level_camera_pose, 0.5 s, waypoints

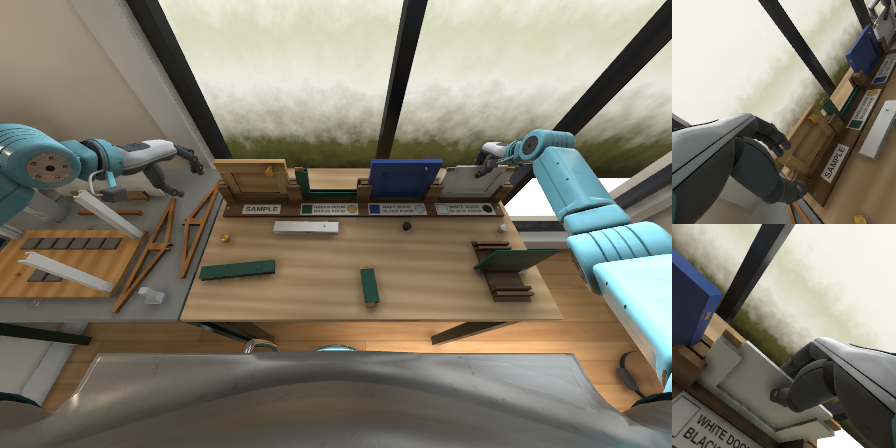R 449 497 532, 2 100 8, 4 -8 100, 1, tips 15 38 124, 25 53 126, 6 55 125. L -340 369 369, 8 98 19, -37 20 -91, 49, tips 15 -15 124, 24 -79 126, 6 -78 125. Base. Head 0 56. Camera 632, 0 83 56, 100 0 0
R612624383502600508504492600001t500500500i500500500m500500500 L415592342508598519463520409049t500500500i500500500m500500500 B500500500 E500500

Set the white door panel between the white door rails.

R612626383502600508503492600000t502511497i498492497m500495498
